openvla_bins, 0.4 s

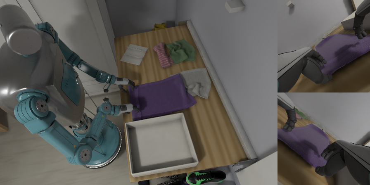R -43 124 1231, 32 37 87, 93 -31 -21, 38, tips 15 20 124, 21 73 125, 4 74 126. L -70 -19 1327, 36 56 74, -92 36 18, 39, tips 15 -20 125, 21 -74 125, 4 -74 125. Base. Camera 1915, -11 -54 -84

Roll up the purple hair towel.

131 135 141 126 121 130 102 128 128 128 128 128 128 128 128 128 131 136 140 128 124 133 100 128 127 128 128 128 128 128 128 128 128 128 128
